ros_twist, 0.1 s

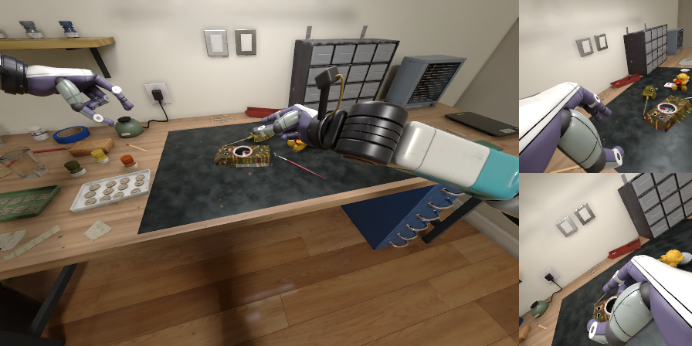R 548 -101 179, 46 82 -35, 86 -50 -6, 26, tips 15 16 122, 15 78 123, 6 36 87, -9 32 78, -18 32 70. L 659 235 193, -2 -52 -85, -86 44 -25, 48, tips 15 -16 122, 23 -79 123, 7 -79 123, -9 -32 78, -19 -32 71. Camera 186 -17 356, 74 -15 -66, -20 -98 0

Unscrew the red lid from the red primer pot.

right_twist: {linear: {x: -0.003, y: 0.143, z: -0.117}, angular: {x: -0.26, y: -0.06, z: 0.52}}
right_gripper: {position: 0.027}
right_thumb: {thumb_x: 0.000, thumb_y: 0.000, thumb_z: 0.000}
right_index: {index_x: 0.000, index_y: 0.000, index_z: 0.000}
right_middle: {middle_x: 0.000, middle_y: 0.000, middle_z: 0.000}
right_ring: {ring_x: 0.000, ring_y: 0.000, ring_z: 0.000}
right_little: {little_x: 0.000, little_y: 0.000, little_z: 0.000}
left_twist: {linear: {x: 0.041, y: 0.068, z: -0.083}, angular: {x: 0.51, y: -0.20, z: -0.65}}
left_gripper: {position: 0.048}
left_thumb: {thumb_x: 0.000, thumb_y: 0.000, thumb_z: 0.000}
left_index: {index_x: 0.000, index_y: 0.000, index_z: 0.000}
left_middle: {middle_x: 0.000, middle_y: 0.000, middle_z: 0.000}
left_ring: {ring_x: 0.000, ring_y: 0.000, ring_z: 0.000}
left_little: {little_x: 0.000, little_y: 0.000, little_z: 0.000}
